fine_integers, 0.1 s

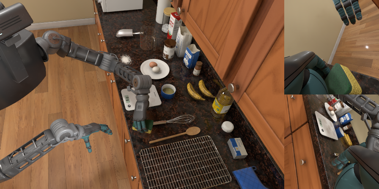R 524 17 125, 41 4 -91, 6 100 7, 96, tips 15 -12 123, 21 106 124, 4 106 125, -13 106 122. L 652 205 123, 36 1 -93, -24 97 -8, 46, tips 16 -12 125, 21 -73 126, 4 -73 126, -13 -69 122. Base. Camera 941 -351 1099, -31 57 -76, 84 54 5
52388,1729,12487,963,27230,792,9600,1475,-1249,12281,2130,10559,12427,390,10647,12530,-1256,10647,12159,65182,20532,12283,-3537,27527,-447,4563,1617,-1211,12486,2080,-7278,12576,397,-7270,12587,-1308,-6855,12240,0,0,0

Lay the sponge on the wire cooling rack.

52371,1772,12466,961,27235,769,9600,1478,-1268,12325,2126,10633,12410,396,10667,12528,-1249,10642,12207,65158,20583,12296,-3540,27507,-463,3050,1517,-1865,12475,2077,-6910,12523,416,-7084,12472,-1286,-6600,12182,-4,3,-800
